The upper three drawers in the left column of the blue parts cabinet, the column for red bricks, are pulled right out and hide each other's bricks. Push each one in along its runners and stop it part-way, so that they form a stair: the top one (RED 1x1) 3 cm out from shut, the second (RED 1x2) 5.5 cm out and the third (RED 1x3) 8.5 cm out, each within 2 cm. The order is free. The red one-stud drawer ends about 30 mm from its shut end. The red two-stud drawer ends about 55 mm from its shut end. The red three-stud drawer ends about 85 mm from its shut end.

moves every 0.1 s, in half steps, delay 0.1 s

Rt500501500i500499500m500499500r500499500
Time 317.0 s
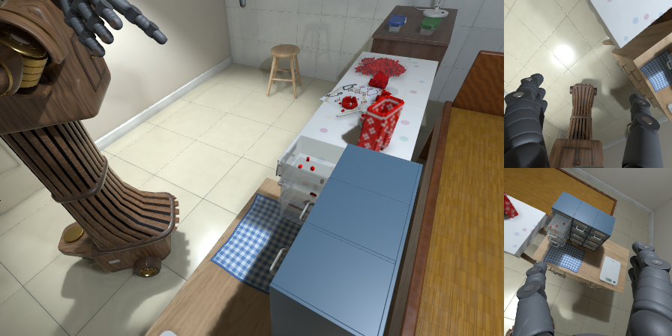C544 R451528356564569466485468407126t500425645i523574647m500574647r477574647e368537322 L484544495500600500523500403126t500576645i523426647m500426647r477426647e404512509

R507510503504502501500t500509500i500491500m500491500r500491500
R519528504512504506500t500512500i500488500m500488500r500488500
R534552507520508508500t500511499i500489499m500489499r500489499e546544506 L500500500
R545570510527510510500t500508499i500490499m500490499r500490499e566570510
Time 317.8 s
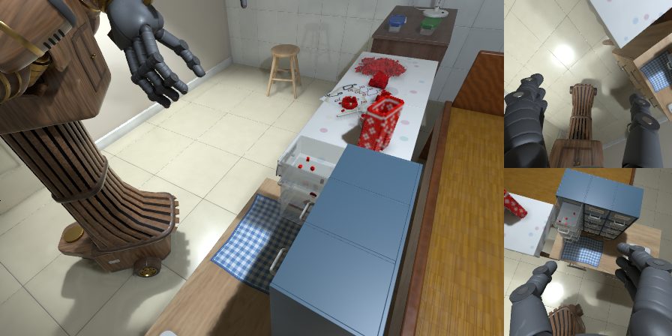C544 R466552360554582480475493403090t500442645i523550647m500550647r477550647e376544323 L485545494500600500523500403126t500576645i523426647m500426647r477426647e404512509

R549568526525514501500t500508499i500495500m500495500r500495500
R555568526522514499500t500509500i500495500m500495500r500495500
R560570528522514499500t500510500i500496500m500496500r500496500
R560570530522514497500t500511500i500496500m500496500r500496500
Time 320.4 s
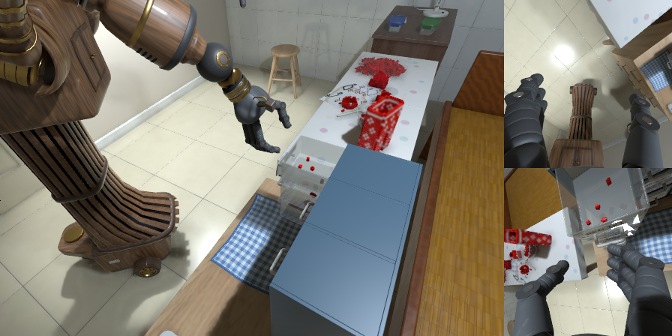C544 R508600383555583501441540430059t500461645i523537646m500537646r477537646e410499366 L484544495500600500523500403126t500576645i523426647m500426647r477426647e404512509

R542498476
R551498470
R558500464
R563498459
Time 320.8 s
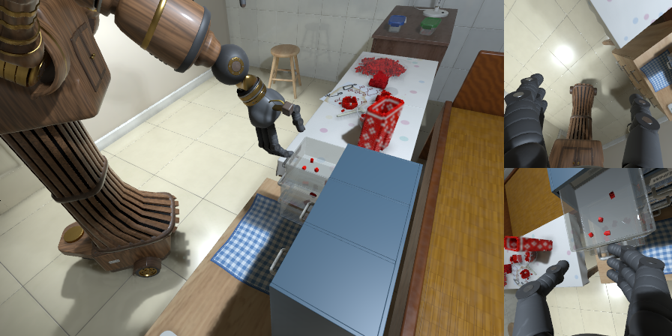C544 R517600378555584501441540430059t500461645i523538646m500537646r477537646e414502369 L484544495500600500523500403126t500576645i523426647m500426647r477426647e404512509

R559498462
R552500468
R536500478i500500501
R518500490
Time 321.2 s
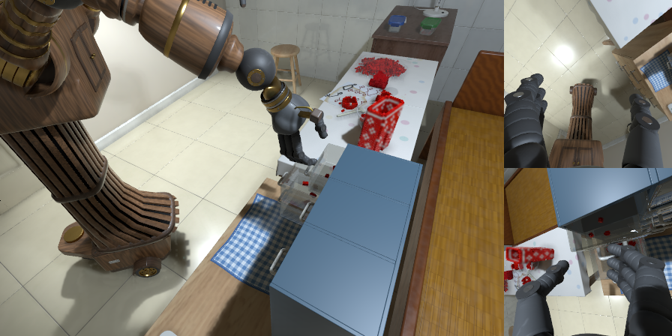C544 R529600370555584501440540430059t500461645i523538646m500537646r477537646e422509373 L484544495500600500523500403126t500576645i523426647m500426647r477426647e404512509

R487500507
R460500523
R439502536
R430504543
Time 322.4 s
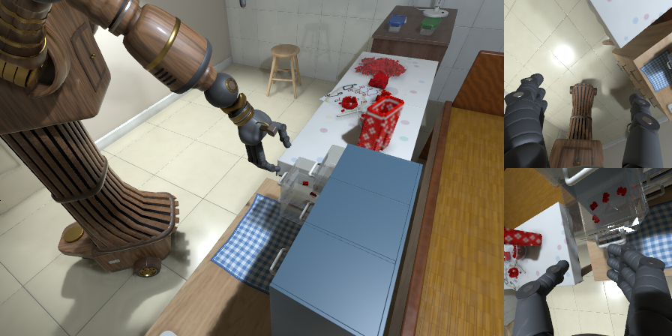C544 R509618383554584499440538430059t500461645i523538646m500537646r477537646e418506370 L484544495500600500523500403126t500576645i523426647m500426647r477426647e404512509

R539500475
R541496474
R543496472
R546498469
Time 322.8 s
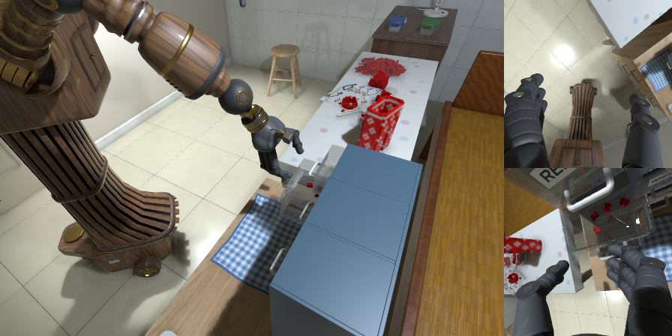C544 R517618378554584499440539430059t500461645i523538646m500537646r477537646e422511372 L484544495500600500523500403126t500576645i523426647m500426647r477426647e404512509

R545500471i500500501
R532500480
hold
R486500509
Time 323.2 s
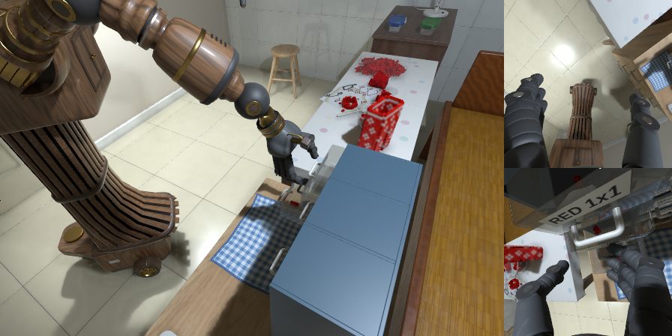C544 R525618373554584499440539430059t500461645i523538647m500537646r477537646e426516375 L484544495500600500523500403126t500576645i523426647m500426647r477426647e404512509

R462500523i500499500
R455502527
R457508526
R459512526
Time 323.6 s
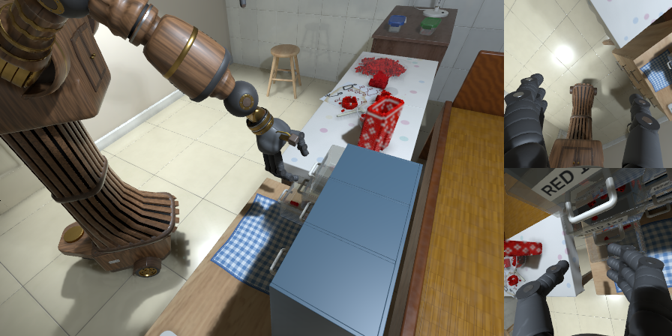C544 R518619377555584499440539430059t500461645i523538647m500537646r477537646e424512373 L484544495500600500523500403126t500576645i523426647m500426647r477426647e404512509

R461516525
R466522522
R471536517
R474544514
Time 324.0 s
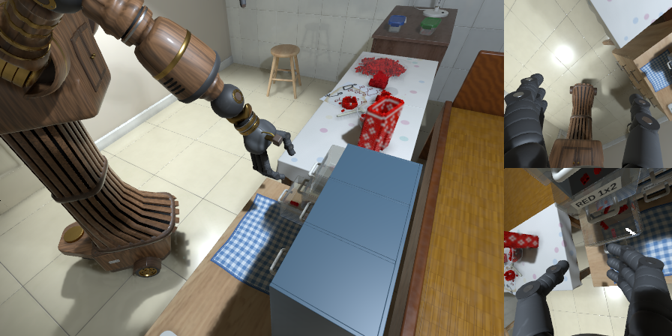C544 R510623382555584499440539430059t500461645i523538647m500537646r477537646e422510372 L484544495500600500523500403126t500576645i523426647m500426647r477426647e404512509

R484548510
R500552500
R514546491
R523524485
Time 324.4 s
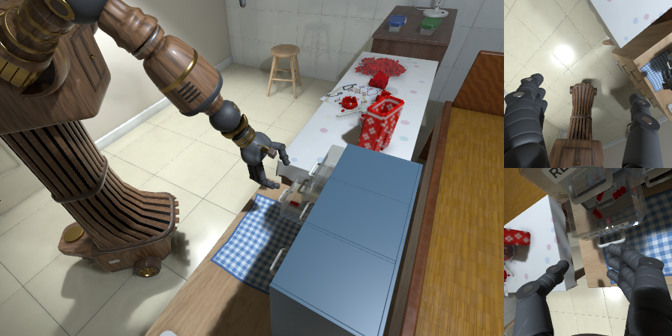C544 R508635383554584499440538430059t500461645i523538647m500537646r477537646e426515374 L484544495500600500523500403126t500576645i523426647m500426647r477426647e404512509

R529504481
R525496484500500500500
R520496487
R518498488
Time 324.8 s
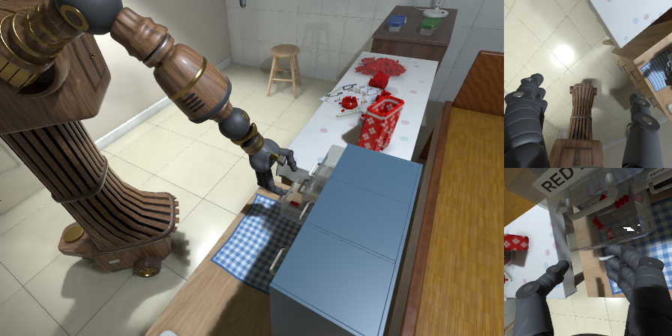C544 R514636380554584499440539430059t500461645i523538647m500537646r477537646e429520376 L484544495500600500523500403126t500576645i523426647m500426647r477426647e404512509

R520498487
R520498487
R520498487
R516496490
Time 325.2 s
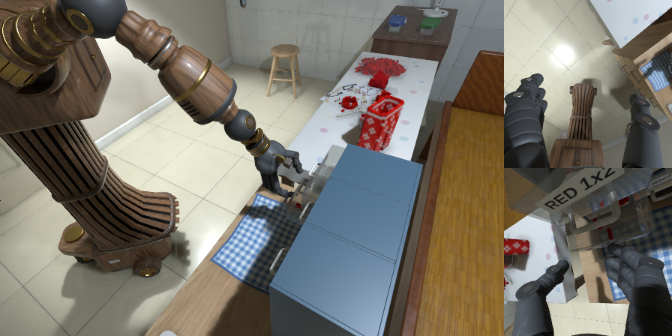C544 R518637378555584499440539430059t500461645i523538647m500537646r477537646e430522377 L485544495500600500523500403126t500576645i523426647m500426647r477426647e404512509

R509496494 L496496499
R505496495
hold
R503500495
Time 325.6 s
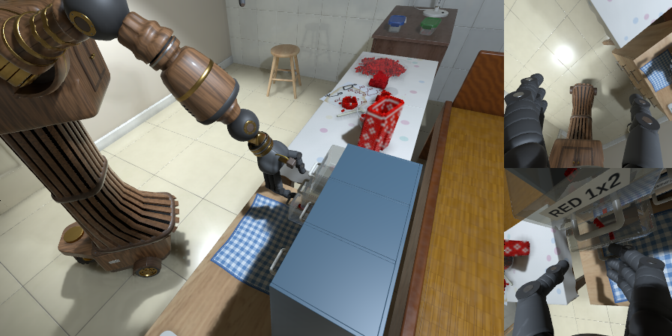C544 R519636377555584499440539430059t500461645i523539647m500537646r477537646e431523377 L484544495500600500523500403126t500576645i523426647m500426647r477426647e404512509

hold
Ri500498500 L498500498
R498496498
R501498504
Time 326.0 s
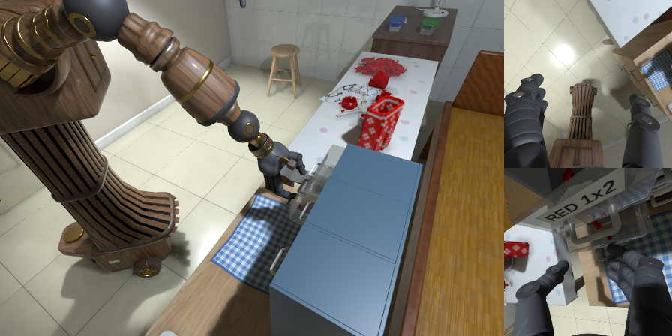C544 R519636376554584499439538430059t500461645i523537647m500537646r477537646e430523377 L484544494500600500522500403126t500576645i523426647m500426647r477426647e404513509

Ri500501500 L501500504
hold
L500500502
R500498500
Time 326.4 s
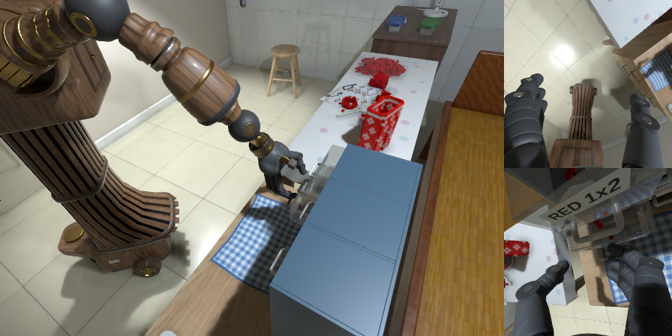C544 R519636377554584499440538430059t500461645i523538647m500537646r477537646e430523377 L485544495500600500523500403126t500576645i523426647m500426647r477426647e404512509

R498498498 L497498497
R498498498
hold
Rt500498500i500501500m500502500r500502500
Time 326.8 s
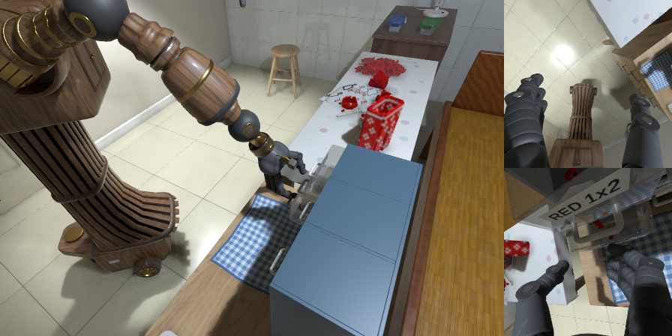C544 R519636377554584499440538430059t500461645i523538647m500537646r477537646e430523377 L484544495500600500523500403126t500576645i523426647m500426647r477426647e404512509

R492498500t500490500i500510500m500510500r500510500
R484494502t500482500i500518500m500518500r500518500 L498498500
R480492502500500500500t500476500i500524500m500522500r500522500
R478492503t500472499i500526499m500524500r500524500
